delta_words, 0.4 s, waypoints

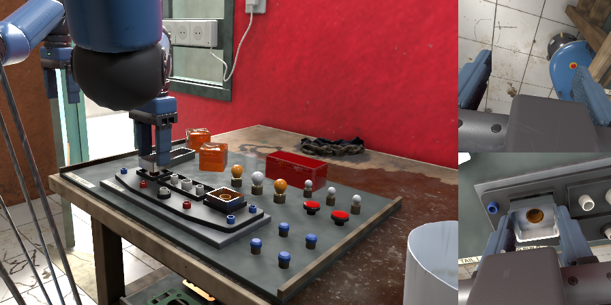R -146 247 745, 0 100 0, 73 0 -68, 49. L -428 175 1002, 0 100 0, 79 0 -61, 94. Base. Camera 320, 1 30 95, 100 -3 0

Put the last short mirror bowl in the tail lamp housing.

R down 14 close 6 B500500500
